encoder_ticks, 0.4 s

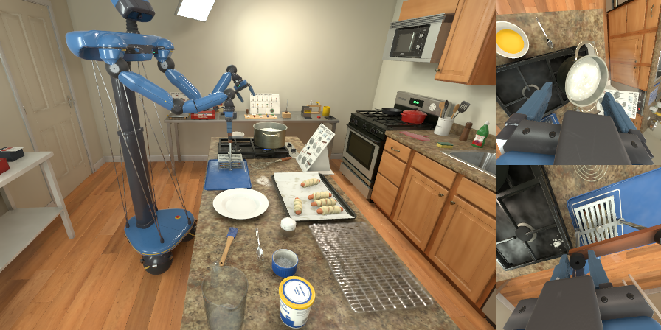R joints -31 48 61 0 -109 13, 603 95 1139, 0 1 -100, 31 -95 -1, 36. L joints 23 36 110 0 -114 69, 607 439 1292, 49 21 -85, 87 -3 50, 94. Torso joints 843. Base. Camera 1213 -1338 1601, -29 86 -42, 94 33 2
1700,2598,2738,2052,809,2193,36,2310,2463,3297,2049,752,2828,94,843,0,0,2048

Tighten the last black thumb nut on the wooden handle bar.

1699,2597,2740,2049,808,1622,36,2309,2463,3297,2049,752,2829,94,843,0,0,2048
